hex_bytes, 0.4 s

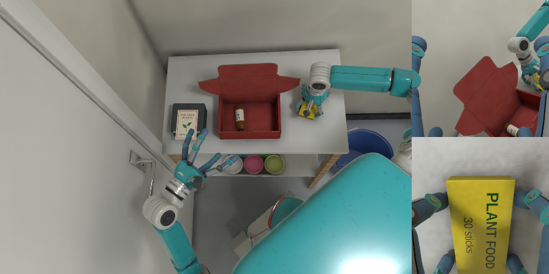R 214 1210 518, 0 100 1, -37 -1 93, 85, tips 0 -49 123, 51 0 123, 0 50 123, -51 0 123. L -110 856 264, 60 5 80, 79 -18 -59, 126, tips 0 73 123, 73 0 123, 0 -73 123, -73 0 123. Base. Camera 1228, -14 94 32, 99 14 0

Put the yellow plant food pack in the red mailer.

8008008008008008007BD8007B38017CC8008008007C2801838800800800800800800800800000800800800800800800800800800800800800800800800
